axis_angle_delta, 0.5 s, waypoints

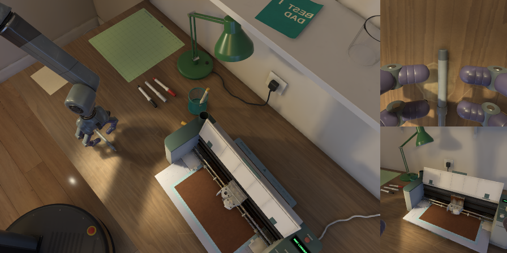R 589 -94 405, 40 89 -23, 92 -40 3, 151, tips 22 -87 176, 22 87 176, -22 87 176, -22 -87 176. L 299 484 27, 0 0 -100, 66 75 0, 30, tips 22 25 156, 22 -24 156, -22 -25 156, -22 25 155. Camera 656 2 1122, 0 44 -90, 100 5 3

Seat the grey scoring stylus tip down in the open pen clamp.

right position: 0.0 0.0 0.0
left position: -0.2 -0.1 -1.2; gripper: 2.6; thumb: 0.0 -0.2 0.1; index: 0.0 0.1 0.0; middle: 0.0 0.2 0.0; ring: 0.0 -0.2 0.1
